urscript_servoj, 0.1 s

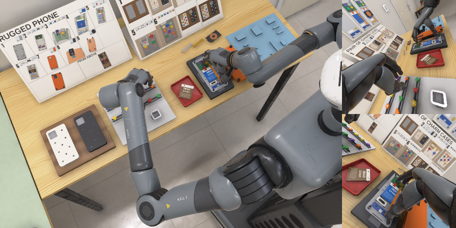R joints 43 54 -74 130 14 -80 92, 478 -58 54, 4 6 -100, 100 -1 4, 91, tips 17 -7 124, 28 100 125, 6 101 125, -13 40 67. L joints 19 50 -12 108 84 -70 -31, 560 211 104, 4 -18 -98, -49 86 -17, 21, tips 17 -28 123, 25 -66 125, 6 -65 125, -14 -66 121. Torso joints 630. Base. Camera 62 438 1147, 32 -21 -93, -61 -79 -3
servoj([0.7545, 0.9412, -1.2980, 2.2728, 0.2499, -1.3943, 1.6027]) # right
rq_move(13) # right
set_thumb([0.017, -0.007, 0.124]) # right
set_index([0.028, 0.100, 0.125]) # right
set_middle([0.006, 0.101, 0.125]) # right
set_ring([-0.013, 0.040, 0.067]) # right
servoj([0.3286, 0.8793, -0.2093, 1.8897, 1.4583, -1.2216, -0.5447]) # left
rq_move(200) # left
set_thumb([0.017, -0.028, 0.123]) # left
set_index([0.025, -0.066, 0.125]) # left
set_middle([0.006, -0.065, 0.125]) # left
set_ring([-0.014, -0.066, 0.121]) # left
set_torso([0.630])
set_base([0.000, 0.000, 0.0000])

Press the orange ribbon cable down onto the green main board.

servoj([0.7462, 0.9418, -1.3036, 2.2699, 0.2267, -1.3847, 1.6095]) # right
rq_move(14) # right
set_thumb([0.017, -0.008, 0.124]) # right
set_index([0.028, 0.101, 0.125]) # right
set_thumb([0.017, -0.029, 0.123]) # left
set_ring([-0.015, -0.066, 0.121]) # left
set_base([0.000, 0.000, -0.0001])
